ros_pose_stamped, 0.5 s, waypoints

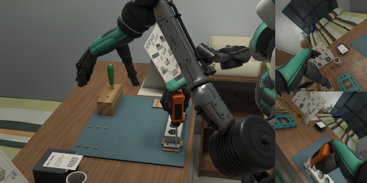R 377 -67 183, -1 9 -100, 93 37 3, 36, tips 16 20 124, 22 71 125, 5 70 125, -11 43 56, -22 42 51. L 497 299 462, 0 -1 -100, -100 0 0, 96, tips 15 12 123, 21 -106 124, 4 -106 125, -13 -107 122, -28 -104 102. Base. Camera 287 948 775, 20 -87 -45, -98 -20 -3
right_pose: {position: {x: 0.3766, y: -0.0668, z: 0.1826}, orientation: {x: -0.561, y: -0.826, z: -0.036, w: 0.027}}
right_gripper: {position: 0.0356}
right_thumb: {thumb_x: 0.0159, thumb_y: 0.0200, thumb_z: 0.1241}
right_index: {index_x: 0.0219, index_y: 0.0709, index_z: 0.1253}
right_middle: {middle_x: 0.0055, middle_y: 0.0704, middle_z: 0.1254}
right_ring: {ring_x: -0.0106, ring_y: 0.0431, ring_z: 0.0563}
right_little: {little_x: -0.0221, little_y: 0.0420, little_z: 0.0509}
left_pose: {position: {x: 0.4967, y: 0.2989, z: 0.4619}, orientation: {x: 0.707, y: -0.707, z: 0.003, w: 0.000}}
left_gripper: {position: 0.0960}
left_thumb: {thumb_x: 0.0151, thumb_y: 0.0120, thumb_z: 0.1231}
left_index: {index_x: 0.0211, index_y: -0.1057, index_z: 0.1242}
left_middle: {middle_x: 0.0040, middle_y: -0.1062, middle_z: 0.1253}
left_ring: {ring_x: -0.0125, ring_y: -0.1069, ring_z: 0.1216}
left_little: {little_x: -0.0281, little_y: -0.1044, little_z: 0.1022}
base: {forward: 0.0000, left: 0.0000, turn_left: 0.000}

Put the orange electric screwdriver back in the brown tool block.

right_pose: {position: {x: 0.3852, y: -0.0736, z: 0.2201}, orientation: {x: -0.562, y: -0.826, z: -0.036, w: 0.027}}
right_gripper: {position: 0.0206}
right_thumb: {thumb_x: 0.0174, thumb_y: 0.0568, thumb_z: 0.1112}
right_index: {index_x: 0.0206, index_y: 0.0516, index_z: 0.1191}
right_middle: {middle_x: 0.0055, middle_y: 0.0527, middle_z: 0.1181}
right_ring: {ring_x: -0.0106, ring_y: 0.0431, ring_z: 0.0561}
right_little: {little_x: -0.0217, little_y: 0.0420, little_z: 0.0508}
left_pose: {position: {x: 0.4963, y: 0.2990, z: 0.4621}, orientation: {x: 0.707, y: -0.707, z: 0.004, w: 0.000}}
base: {forward: 0.0000, left: 0.0001, turn_left: 0.000}
